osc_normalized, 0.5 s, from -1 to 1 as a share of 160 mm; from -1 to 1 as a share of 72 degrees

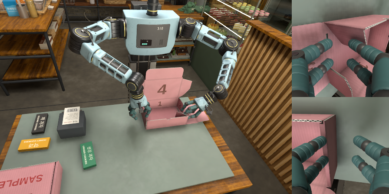R 480 -134 94, 0 16 -99, 0 -99 -16, 40, tips 19 -28 131, 19 27 131, -19 28 131, -19 -28 131. L 484 132 57, 1 -76 -64, -1 -64 76, 23, tips 18 20 131, 19 -20 131, -19 -20 131, -19 19 131. Base. Camera 1073 -291 776, -71 21 -67, 22 97 7

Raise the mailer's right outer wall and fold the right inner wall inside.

[-0.001, 0.002, 0.001, 0.000, 0.000, 0.000, 0.31, 0.000, 0.000, 0.000, 0.000, 0.000, 0.000, 0.000, 0.000, 0.000, 0.000, 0.000, 0.000, -0.003, 0.244, 0.002, 0.000, 0.000, 0.000, 0.59, 0.000, 0.000, 0.000, 0.000, 0.000, 0.000, 0.000, 0.000, 0.000, 0.000, 0.000, 0.000, 0.000, 0.000, 0.000]
